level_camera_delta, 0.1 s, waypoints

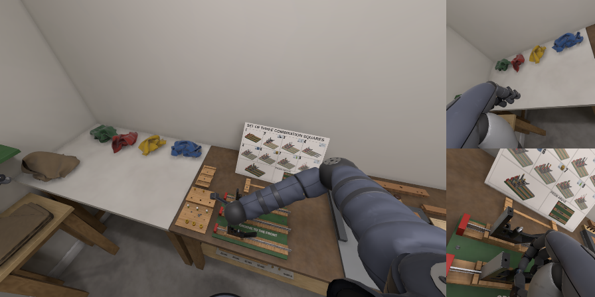R 88 688 331, 0 100 0, 59 0 81, 0, tips 18 34 106, 19 55 108, 6 44 68, -10 41 61, -22 40 55. L -436 267 141, 0 100 0, 24 0 -97, 96, tips 15 12 123, 21 -106 124, 4 -106 125, -13 -107 122, -28 -104 102. Base. Camera 746, 0 68 74, 100 0 0

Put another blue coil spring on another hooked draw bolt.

R500501501500500500501t500499500i500501500m500500500r500500500l500500500 L500500500
